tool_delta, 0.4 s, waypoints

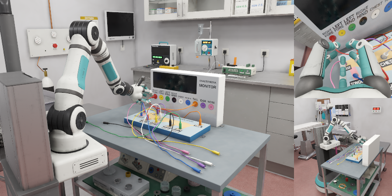R -5 391 1522, 65 39 65, -16 91 -39, 36, tips 0 -25 147, 24 -8 147, 15 22 146, -16 22 147, -24 -7 147. Base. Camera 537, -1 26 97, 100 2 0

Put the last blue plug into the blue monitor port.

R612540416479530513499t500500500i500500500m499499501r501499500l500500500 B500500500
